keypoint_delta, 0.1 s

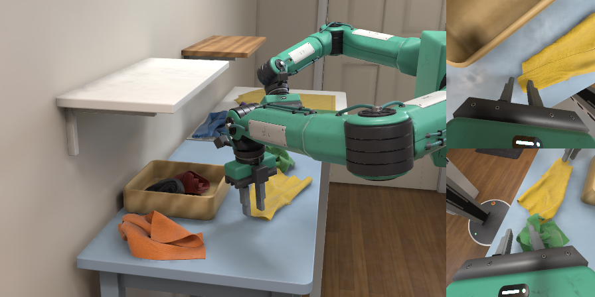R 195 429 1468, 21 76 -61, -94 -1 -33, 36. L 76 503 1121, 10 99 6, 83 -12 55, 28. Base. Camera 1328, 0 31 95, 100 -1 0

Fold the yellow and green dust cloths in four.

R500500500500500500500500500 L499504502500500500500500500 B500500500
